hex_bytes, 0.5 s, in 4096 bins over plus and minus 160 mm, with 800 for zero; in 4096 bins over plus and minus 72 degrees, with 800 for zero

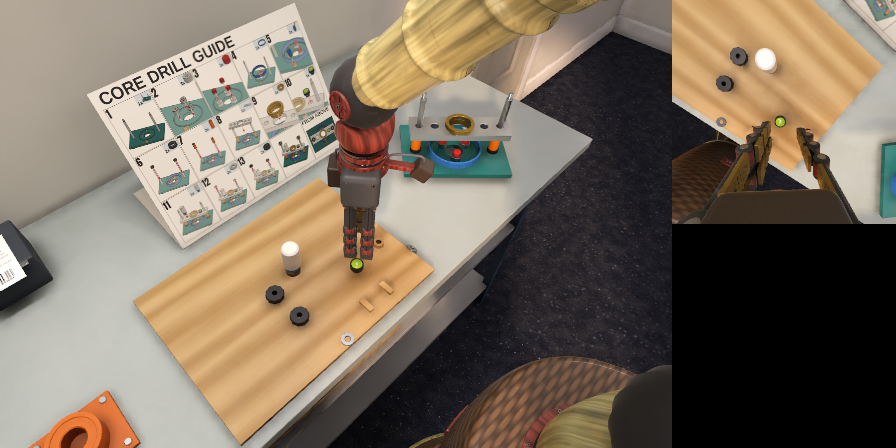R 33 599 450, 1 100 1, 13 -1 99, 40. Camera 700, -1 78 62, 100 1 0

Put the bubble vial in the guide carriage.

8227BC9247FE7FC7EAB18
